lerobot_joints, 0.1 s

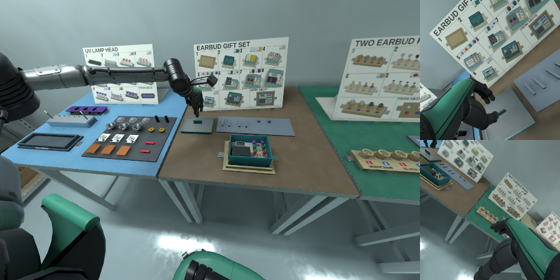R joints 92 135 -57 132 120 -68 -10, 302 -422 235, 0 0 -100, 98 21 0, 96, tips 15 -12 123, 21 106 124, 4 106 125, -13 107 122, -28 104 102. L joints 126 57 -123 100 67 -55 65, 612 286 77, -1 -1 -100, -98 -21 1, 24, tips 15 -27 124, 23 -66 125, 6 -66 125, -10 -40 66, -21 -39 60. Torso joints 179. Base. Camera 171 32 423, 62 30 -72, 36 -93 -8
{"right_j1.pos": 92.0, "right_j2.pos": 134.8, "right_j3.pos": -56.7, "right_j4.pos": 132.4, "right_j5.pos": 119.7, "right_j6.pos": -67.5, "right_j7.pos": -10.2, "right_grip.pos": 100, "right_thumb_x.pos": 15.1, "right_thumb_y.pos": -12.1, "right_thumb_z.pos": 123.0, "right_index_x.pos": 21.1, "right_index_y.pos": 105.7, "right_index_z.pos": 124.2, "right_middle_x.pos": 4.0, "right_middle_y.pos": 106.4, "right_middle_z.pos": 125.3, "right_ring_x.pos": -12.5, "right_ring_y.pos": 106.8, "right_ring_z.pos": 121.6, "right_little_x.pos": -28.1, "right_little_y.pos": 104.4, "right_little_z.pos": 102.2, "left_j1.pos": 126.2, "left_j2.pos": 57.3, "left_j3.pos": -123.2, "left_j4.pos": 100.4, "left_j5.pos": 67.2, "left_j6.pos": -55.0, "left_j7.pos": 64.5, "left_grip.pos": 25, "left_thumb_x.pos": 15.0, "left_thumb_y.pos": -27.4, "left_thumb_z.pos": 124.5, "left_index_x.pos": 23.3, "left_index_y.pos": -65.9, "left_index_z.pos": 125.2, "left_middle_x.pos": 6.1, "left_middle_y.pos": -66.5, "left_middle_z.pos": 125.2, "left_ring_x.pos": -9.5, "left_ring_y.pos": -40.4, "left_ring_z.pos": 66.4, "left_little_x.pos": -21.2, "left_little_y.pos": -39.2, "left_little_z.pos": 59.7, "t1.pos": 179.2, "forward.pos": 0.0, "left.pos": 0.0, "turn_left.pos": 0.0}

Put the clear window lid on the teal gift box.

{"right_j1.pos": 92.1, "right_j2.pos": 134.8, "right_j3.pos": -56.7, "right_j4.pos": 132.4, "right_j5.pos": 119.7, "right_j6.pos": -67.6, "right_j7.pos": -10.2, "right_grip.pos": 100, "right_thumb_x.pos": 14.9, "right_thumb_y.pos": -12.0, "right_thumb_z.pos": 123.1, "right_index_x.pos": 21.1, "right_index_y.pos": 105.6, "right_index_z.pos": 124.3, "right_middle_x.pos": 3.9, "right_middle_y.pos": 106.3, "right_middle_z.pos": 125.3, "right_ring_x.pos": -12.6, "right_ring_y.pos": 106.7, "right_ring_z.pos": 121.6, "right_little_x.pos": -28.2, "right_little_y.pos": 104.3, "right_little_z.pos": 102.2, "left_j1.pos": 125.5, "left_j2.pos": 57.3, "left_j3.pos": -123.4, "left_j4.pos": 100.5, "left_j5.pos": 66.2, "left_j6.pos": -54.5, "left_j7.pos": 65.1, "left_grip.pos": 25, "left_thumb_x.pos": 14.8, "left_thumb_y.pos": -26.8, "left_thumb_z.pos": 124.0, "left_index_x.pos": 23.3, "left_index_y.pos": -66.1, "left_index_z.pos": 125.3, "left_middle_x.pos": 6.8, "left_middle_y.pos": -66.4, "left_middle_z.pos": 125.1, "left_ring_x.pos": -9.5, "left_ring_y.pos": -40.4, "left_ring_z.pos": 66.4, "left_little_x.pos": -21.0, "left_little_y.pos": -39.2, "left_little_z.pos": 59.8, "t1.pos": 179.2, "forward.pos": -0.1, "left.pos": 0.1, "turn_left.pos": 0.0}
